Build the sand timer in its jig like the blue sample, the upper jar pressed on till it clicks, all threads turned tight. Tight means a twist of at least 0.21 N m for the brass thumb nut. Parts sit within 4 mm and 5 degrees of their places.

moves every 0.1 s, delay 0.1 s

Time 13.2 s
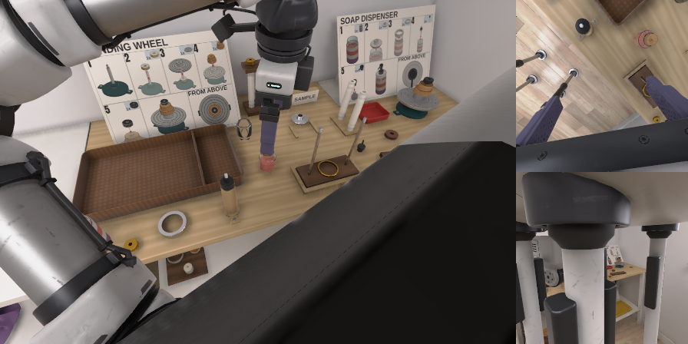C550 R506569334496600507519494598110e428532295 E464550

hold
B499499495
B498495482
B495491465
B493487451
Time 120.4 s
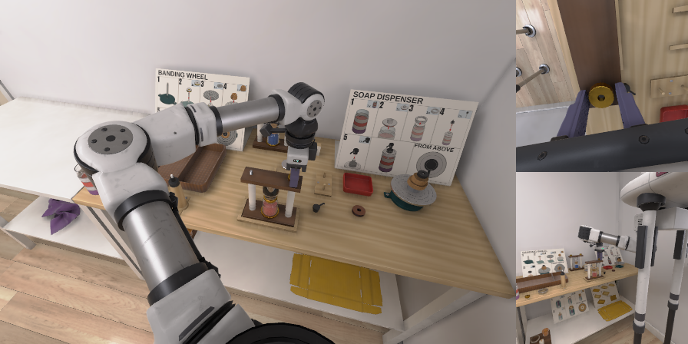C544 R524621369501600500516500599033e449559318 E513544

hold
R500500500500500500496
hold
R500500500500500500496
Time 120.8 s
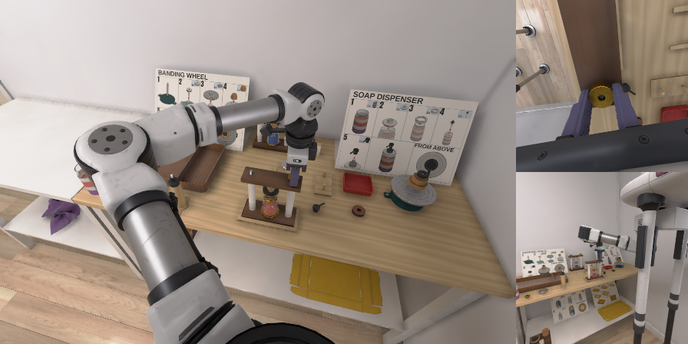C544 R524621369501600500516500599028e449559318 E513544

hold
R500500500500503500500
R500500500500522500500
R500500500500543500500
R500500500500553500500
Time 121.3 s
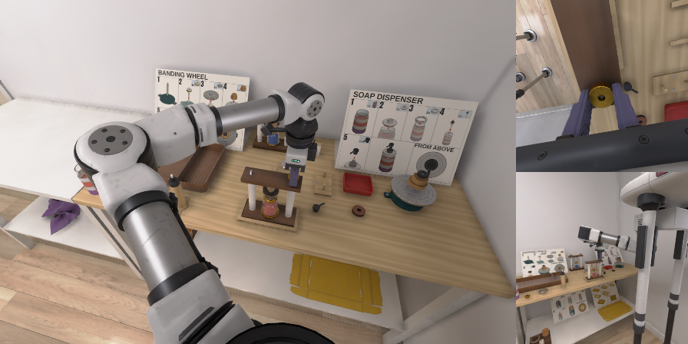C544 R524621369500600500530500595027e449560318 E513544

R500500500500556499500
R500500501500556499500
R500500501500556499500
R501500500501556499500
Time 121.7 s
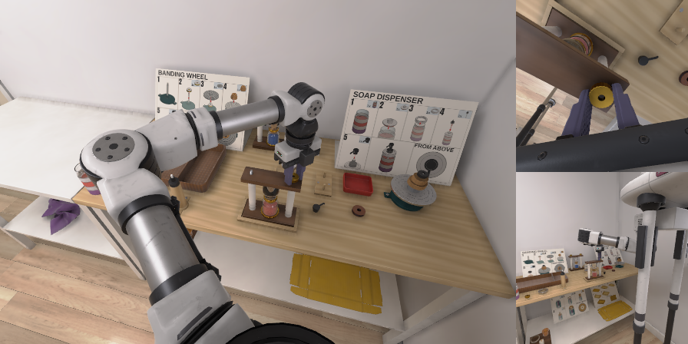C544 R524621369500600499590501543027e449563319 E513544

R501500500501556499500e498512501
R501500500500556499500
R501500500500557498500
R502500500500557498500
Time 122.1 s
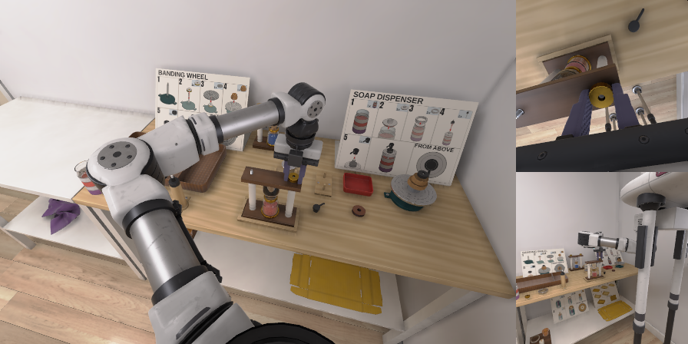C544 R524621369499600500592501461027e449568320 E513544

R502500500499556499500
R502501499499556499500
R502501499499556498500
R502501499499556498500
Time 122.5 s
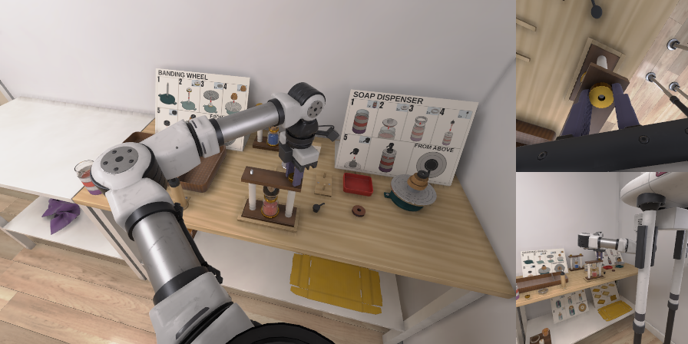C544 R523621369499600500531501405027e449570320 E513544

R502500499499556499500
R502500499499557499500
R502500499499557499500
R502500499499556499500e500510501
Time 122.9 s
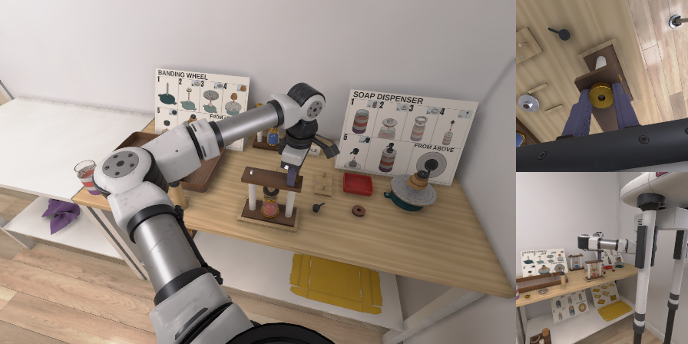C544 R523621369499600501449500414027e448573320 E513544

R502500499499556499500
R502500499499556499500
R502500498499556499500
R502500498499557499500
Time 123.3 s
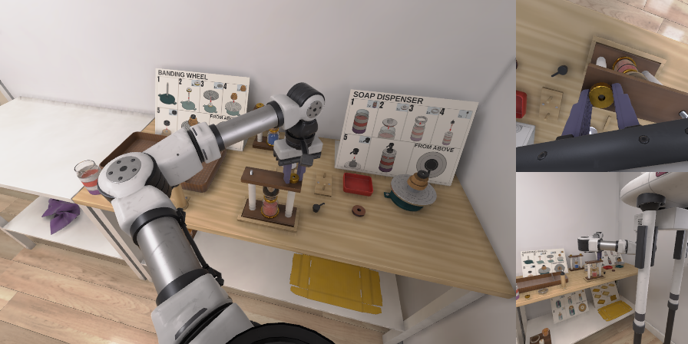C544 R524621369499600501402499481027e449576321 E513544

R502500498499557499500
R501500499499556499500
R500501499499553499500
R499501498499534499500
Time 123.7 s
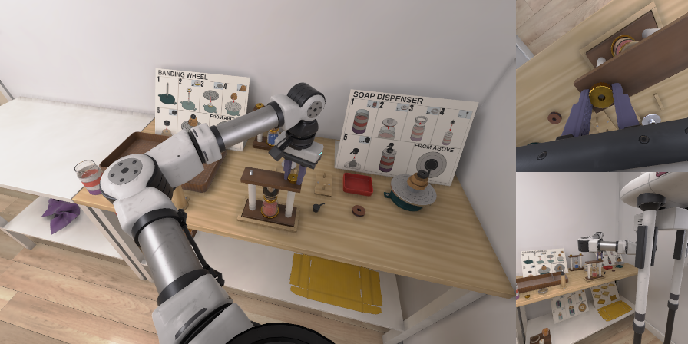C544 R524621369499600500421499562027e449577321 E513544

hold
R499501499
R499501500499500500500
hold
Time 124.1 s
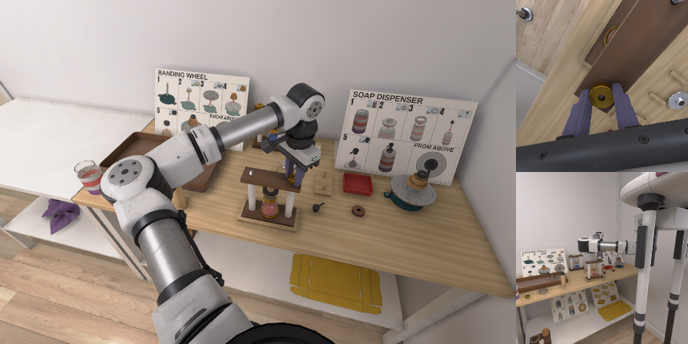C544 R524621369500600500443499582027e449577321 E513544

R499501499
R499501499500499500510
hold
hold
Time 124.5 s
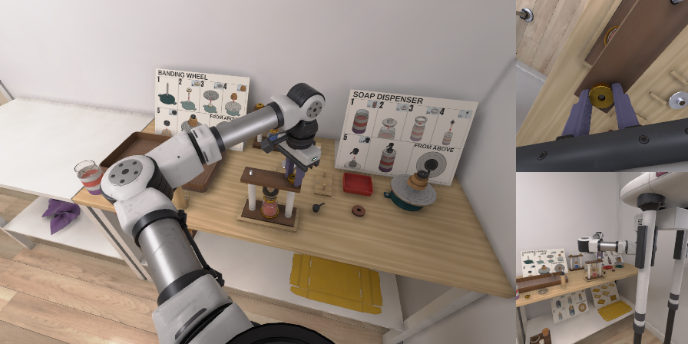C544 R524621369500600500444500583027e449577321 E513544

hold
hold
hold
R501499500500488500500
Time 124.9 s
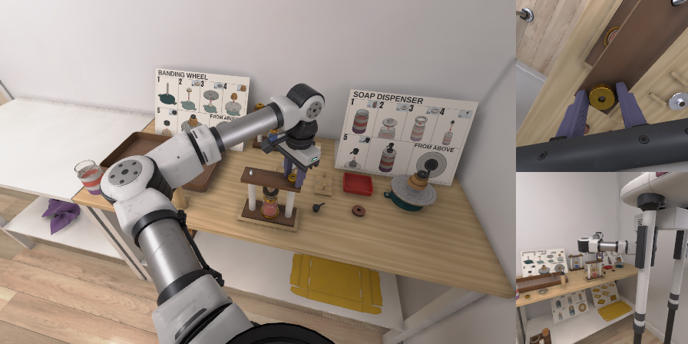C544 R524621369500600500443500582037e449577321 E513544

R502499501500465500500
R501499501500448500500
R500499500500443500500e500500500
R500499499499442500500
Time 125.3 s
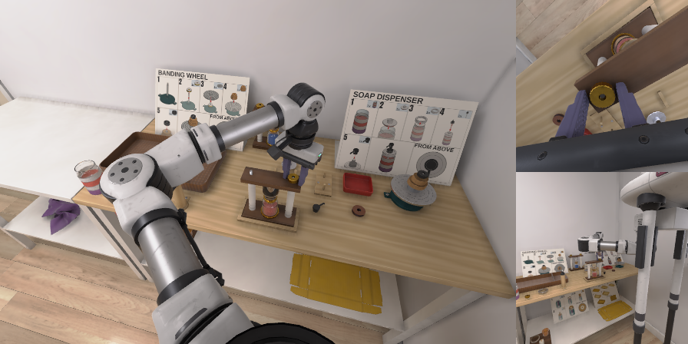C544 R524621369500600500413500549037e449576321 E513544

R500500499499442501500
R500500500500442501500
R500500500500443501500
R500500500500443501500
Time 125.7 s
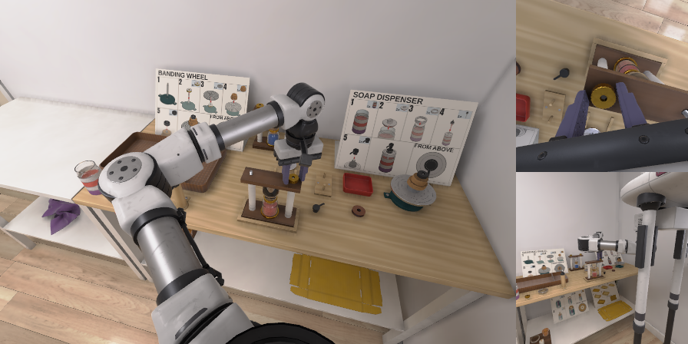C544 R524621369500600500407500464037e449575321 E513544

R500500500500442501500
R500500500500442500500
R500500500500442500500
R500500500500442501500
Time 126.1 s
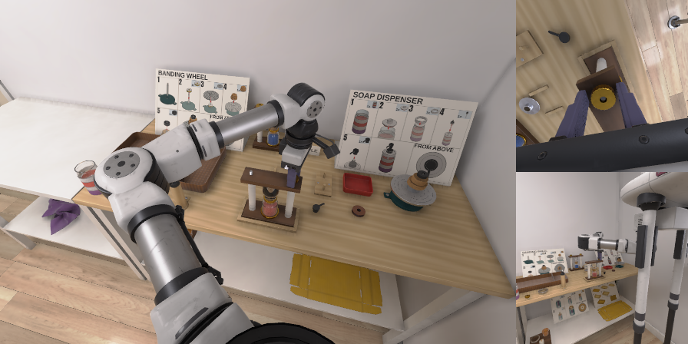C544 R524621369500600500468500405037e448572320 E513544

R500500500500442501500
R500500500500443501500e500495499
R500500500500443501500
R500500500500442500500
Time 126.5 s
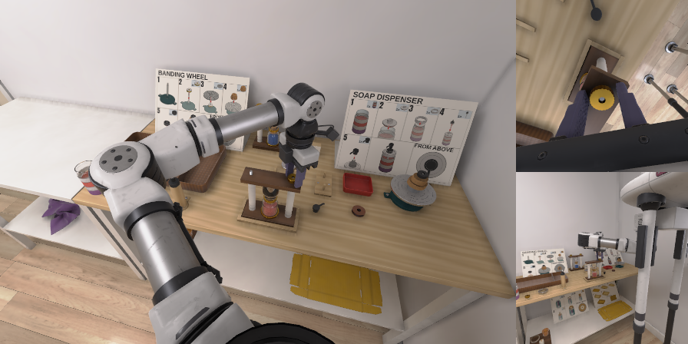C544 R524621369500600500552500415037e448569320 E513544

R500499500500442500500
R500499500500455501500
R500500500500479501500
R500501500500495500500
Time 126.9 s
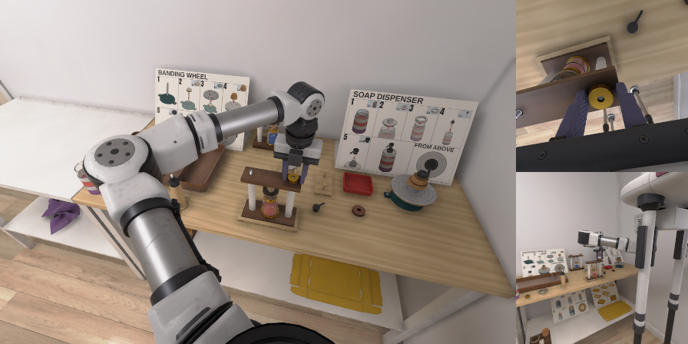C544 R524620369500600500598500481037e449565319 E513544

hold
hold
R500500500500500500496
hold
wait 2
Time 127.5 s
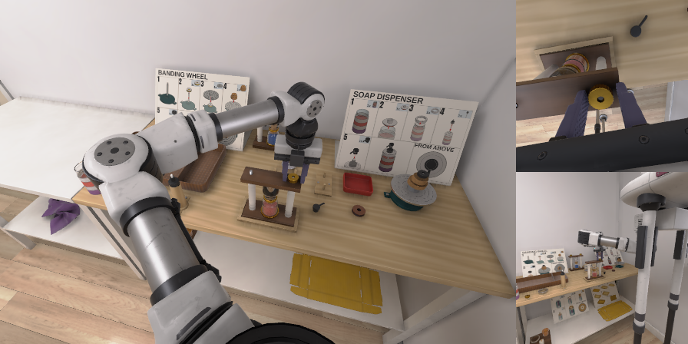C544 R524620369500600500598500483037e448565319 E513544

R500500500500500500496
hold
R500500500500500500496
hold
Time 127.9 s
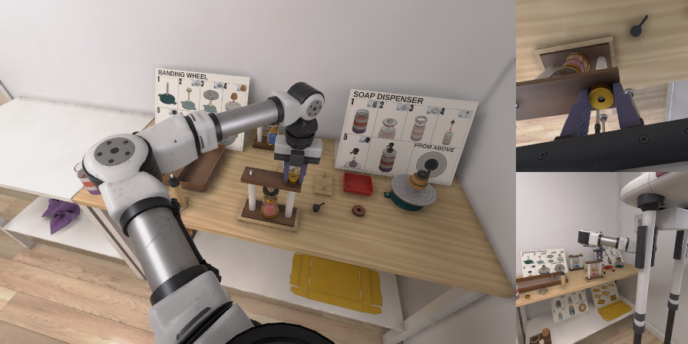C544 R524620369500600500598500483030e449565319 E513544

R501500500500500500496
hold
R501500500500513500500
R501500500500536499500
R501500500500552499500e500510502
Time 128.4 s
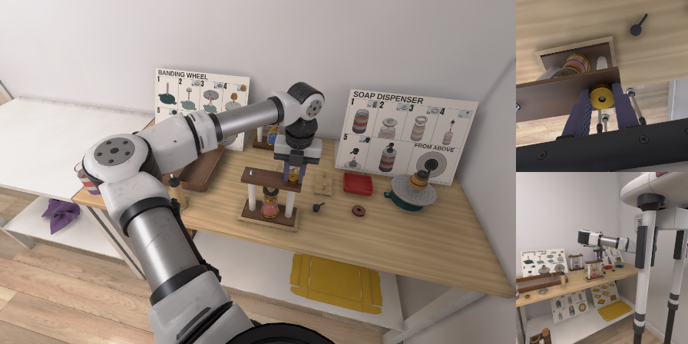C544 R524620369500600500597500475027e449565319 E513544

R502500499500557499500
R501500499500557498500
R501500499500557498500
R501500499500558499500
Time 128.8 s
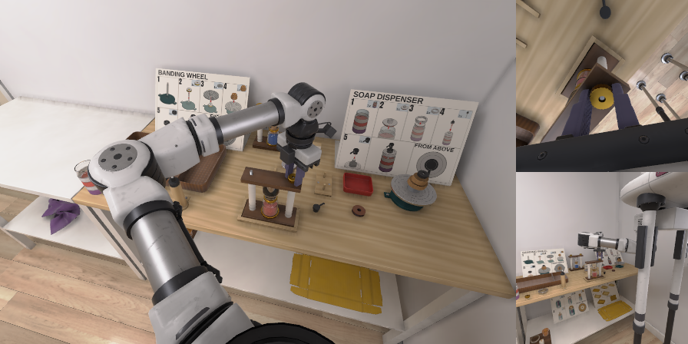C544 R524621369499600500548500413027e448569320 E513544

R501500499500558499500
R500500499499557499500
R500500499499557499500
R500500499499557499500e500510501
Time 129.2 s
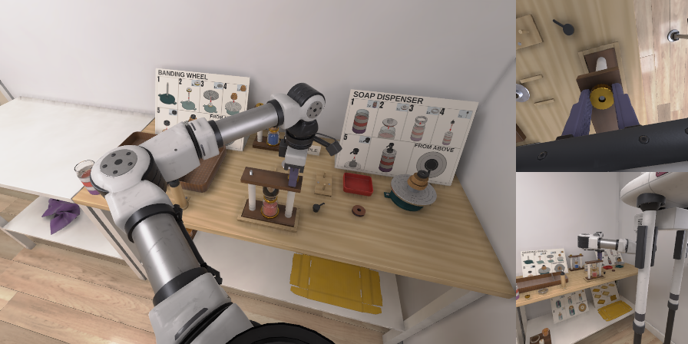C544 R524621369500600501464500407027e448572320 E513544

R500500499499557499500
R500500499500557499500
R500501500500557499500
R500501500500544499500
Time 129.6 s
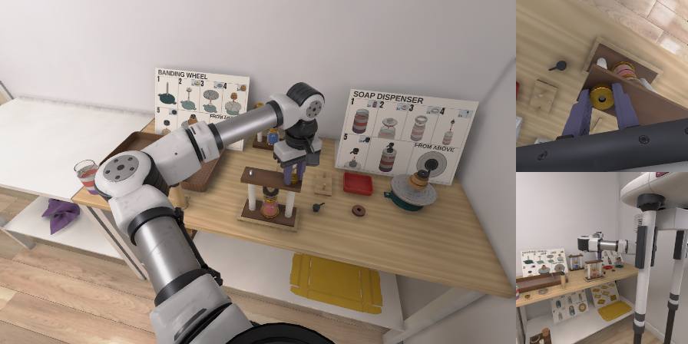C544 R524620368500600500406500466027e448575320 E513544

R500501500500522500500
hold
hold
R500500501500501500508
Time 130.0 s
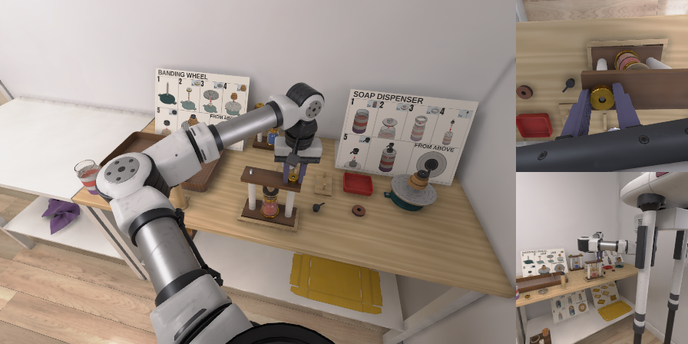C544 R523620368500600500400500505029e448575320 E513544

hold
hold
hold
hold
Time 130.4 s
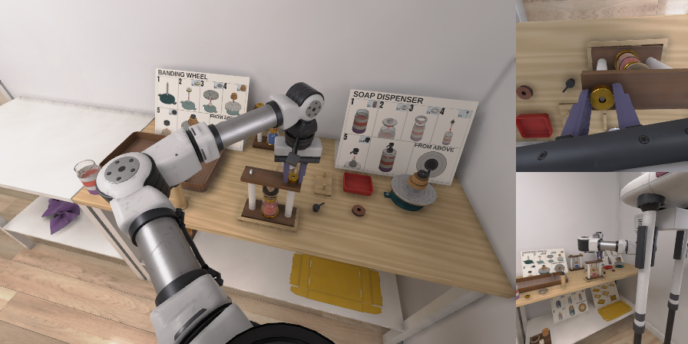C544 R523620369500600500400500505032e448575320 E513544

hold
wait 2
R500499499
R500491500
R500481500
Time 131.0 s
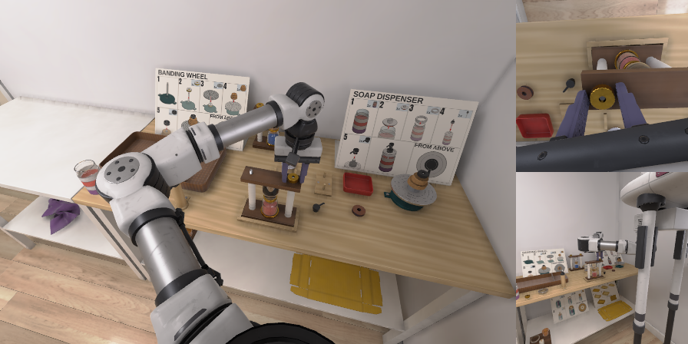C544 R523620368500600500400500506037e448575320 E513544

R500477500e501482499
R500480500e500477497
R500488500e500482497
R500496500
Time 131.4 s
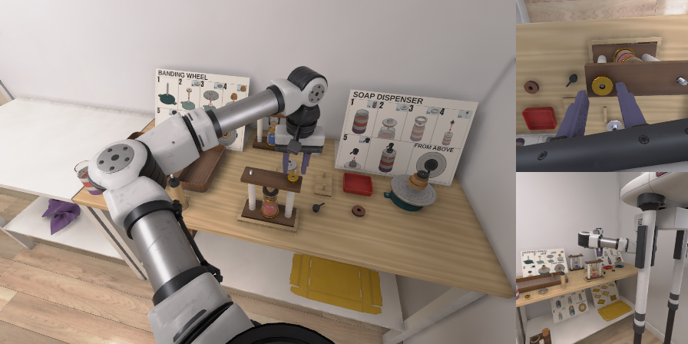C544 R523611369500600500400500506037e449568320 E513544

hold
hold
hold
B501504500
B502511500
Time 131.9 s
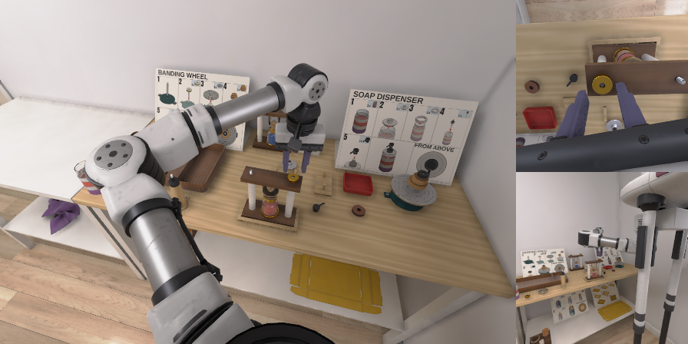C544 R523611368500600500400500506037e449566320 E513544

B503519500
B504526500
B506532500
B507536500
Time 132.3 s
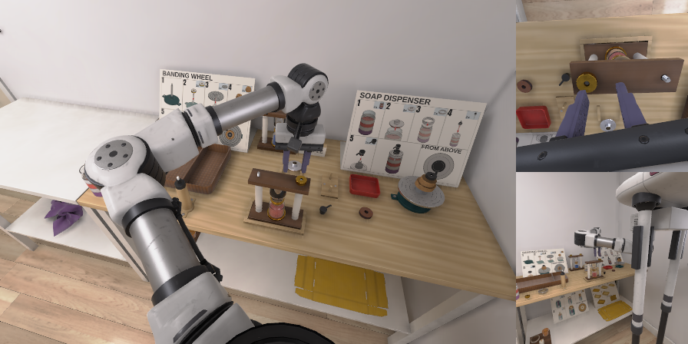C544 R523611369500600500400500506037e449566320 E513544

B507537500
B507537500
B506536500
R500500500 B506533500
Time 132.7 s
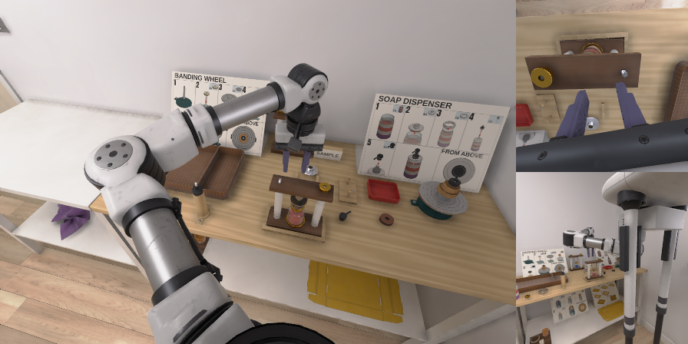C544 R523611368500600500400500506037e449566319 E513544

B505528500
B504521500
B502514500
B501506500
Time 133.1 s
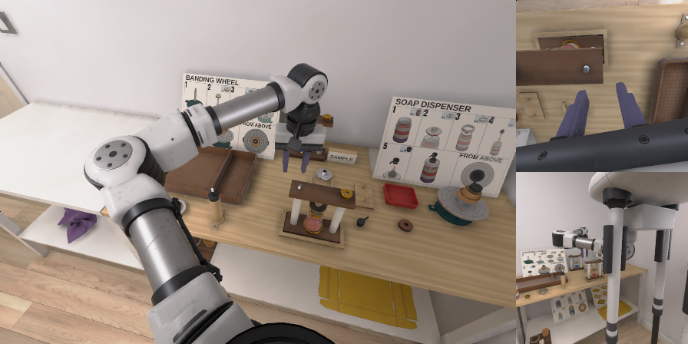C544 R523611368500600500400500506037e449566319 E513544

hold
hold
hold
hold
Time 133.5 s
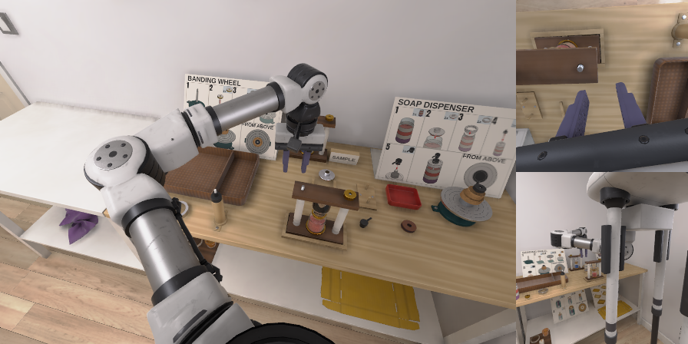C544 R523611368500600500400500506037e448566319 E513544

R487500500500490500517
R473500500500479500500
R458500501500467500500
R447500501500458500500
